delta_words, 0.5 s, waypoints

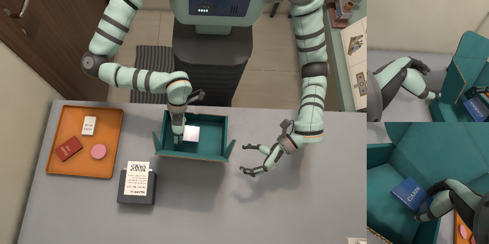R -24 845 259, 0 100 1, -10 1 -99, 56, tips 13 4 105, 17 72 105, 4 72 105. L 182 765 149, -86 47 18, 16 -10 98, 54, tips 13 -6 104, 18 -72 105, 4 -73 105. Base. Camera 1779, -1 94 33, 100 1 0

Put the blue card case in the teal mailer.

R left 3 down 65 near 2 tipaway 0 close 14t500521498i500486499m500492499 L left 1 open 1t500500500i500500500m500499500 B500500500
